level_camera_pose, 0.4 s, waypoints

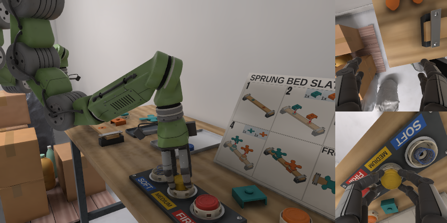R 21 299 552, 13 99 -1, 10 0 99, 28, tips 19 -22 146, 18 22 146, -18 23 146, -18 -22 146. L -547 259 1324, 0 100 0, 31 0 -95, 126, tips 18 74 147, 18 -74 147, -18 -74 147, -18 74 147. Base. Camera 347, -1 24 97, 100 3 0
R505575388513599499510500599028t500500500i500500500m500500500r500500500 L363565581500600500531500405126t500500500i500500500m500500500r500500500 B500500500

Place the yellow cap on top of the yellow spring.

R506576388500600500511500599013t499510497i500485495m500487496r500515495
